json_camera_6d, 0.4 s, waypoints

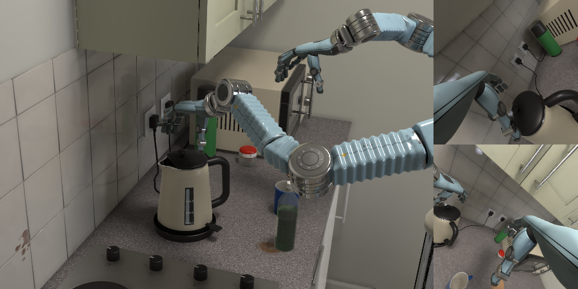R 228 -171 1672, -4 91 41, -75 -30 59, 108, tips 16 23 126, 25 155 127, 7 155 127, -11 156 122, -28 156 103. L -83 -16 1629, -21 92 33, 61 39 -69, 108, tips 16 -23 126, 25 -155 127, 7 -155 127, -11 -156 122, -28 -156 103. Camera 943, 4 -91 -41
{"right": {"position": [0.228, -0.171, 1.672], "rotation": [-0.663, 0.288, -0.691, -0.747, -0.301, 0.592], "gripper": 0.108, "thumb": [0.016, 0.023, 0.126], "index": [0.025, 0.155, 0.127], "middle": [0.007, 0.155, 0.127], "ring": [-0.011, 0.156, 0.122], "little": [-0.028, 0.156, 0.103]}, "left": {"position": [-0.083, -0.016, 1.629], "rotation": [0.762, -0.062, 0.645, 0.614, 0.387, -0.688], "gripper": 0.108, "thumb": [0.016, -0.023, 0.126], "index": [0.025, -0.155, 0.127], "middle": [0.007, -0.155, 0.127], "ring": [-0.011, -0.156, 0.122], "little": [-0.028, -0.156, 0.103]}}

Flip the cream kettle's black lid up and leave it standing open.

{"right": {"position": [0.228, -0.172, 1.671], "rotation": [-0.663, 0.287, -0.691, -0.747, -0.301, 0.592], "gripper": 0.108, "thumb": [0.016, 0.023, 0.126], "index": [0.025, 0.155, 0.127], "middle": [0.007, 0.155, 0.127], "ring": [-0.011, 0.156, 0.122], "little": [-0.028, 0.156, 0.103]}, "left": {"position": [-0.085, -0.019, 1.633], "rotation": [0.761, -0.057, 0.647, 0.613, 0.393, -0.686], "gripper": 0.108, "thumb": [0.016, -0.023, 0.126], "index": [0.025, -0.155, 0.127], "middle": [0.007, -0.155, 0.127], "ring": [-0.011, -0.156, 0.122], "little": [-0.028, -0.156, 0.103]}}
